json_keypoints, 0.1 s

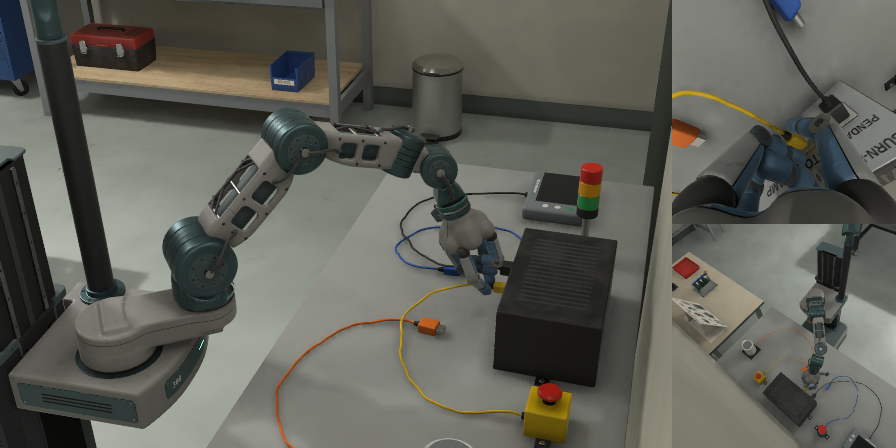R 679 345 902, 40 -2 -92, 92 -7 40, 0, tips 0 22 128, 17 0 160, 0 -18 95, -17 0 159. Base. Camera 823 -1148 1902, -25 83 -50, 96 26 -4
{"arm": {"points": [631.8, 347.9, 1012.4, 670.2, 345.7, 898.3, 688.5, 344.3, 906.3], "thumb": [0.0, 21.9, 127.7], "index": [17.4, 0.0, 159.6], "middle": [0.0, -18.2, 95.3], "ring": [-16.9, 0.0, 158.6]}, "base": [0.0, 0.0, 0.000]}

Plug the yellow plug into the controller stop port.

{"arm": {"points": [633.2, 346.3, 1012.3, 671.6, 344.2, 898.2, 689.9, 342.8, 906.1], "thumb": [0.0, 28.0, 120.5], "index": [24.4, 0.0, 159.6], "middle": [0.0, -23.2, 94.7], "ring": [-22.9, 0.0, 158.6]}}
